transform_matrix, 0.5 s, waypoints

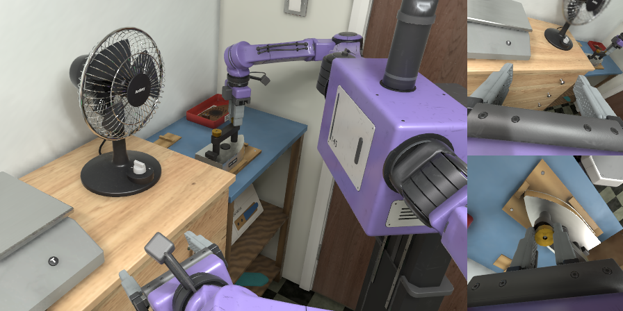R 286 -493 137, 0 0 -100, -28 96 0, 27. L 511 301 320, 35 -87 -36, -87 -44 22, 94. Base. Camera 495 757 775, -14 -84 -52, -99 13 5
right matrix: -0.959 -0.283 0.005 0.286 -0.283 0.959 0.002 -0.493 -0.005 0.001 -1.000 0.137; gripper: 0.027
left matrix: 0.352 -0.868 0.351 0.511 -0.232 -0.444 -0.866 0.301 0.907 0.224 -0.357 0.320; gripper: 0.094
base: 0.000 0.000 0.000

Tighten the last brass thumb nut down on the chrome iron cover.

right matrix: -0.522 0.853 0.004 0.285 0.853 0.522 -0.004 -0.493 -0.005 0.001 -1.000 0.137; gripper: 0.000
left matrix: 0.352 -0.868 0.351 0.511 -0.232 -0.444 -0.866 0.301 0.907 0.223 -0.357 0.321
